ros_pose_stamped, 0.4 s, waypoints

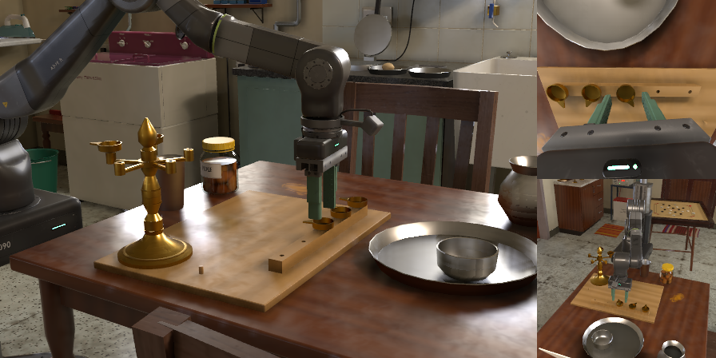R 738 152 822, 0 0 -100, 14 -99 0, 54. Base. Camera 1293 -809 1181, -55 79 -27, 83 56 -2
pose: {position: {x: 0.7376, y: 0.1522, z: 0.8220}, orientation: {x: 0.997, y: 0.072, z: 0.000, w: 0.002}}
gripper: {position: 0.0540}
base: {forward: 0.0000, left: 0.0000, turn_left: 0.000}

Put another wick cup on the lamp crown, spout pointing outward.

pose: {position: {x: 0.7376, y: 0.1524, z: 0.7974}, orientation: {x: 0.997, y: 0.083, z: -0.001, w: 0.002}}
